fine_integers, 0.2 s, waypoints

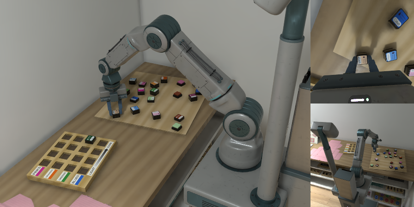R 627 -28 31, 0 0 -100, -72 -70 0, 32. Base. Camera -219 945 877, 46 -70 -54, -85 -52 -5
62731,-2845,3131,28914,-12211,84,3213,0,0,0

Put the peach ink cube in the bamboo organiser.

62753,-2937,3719,28915,-12217,92,2014,7,0,-2
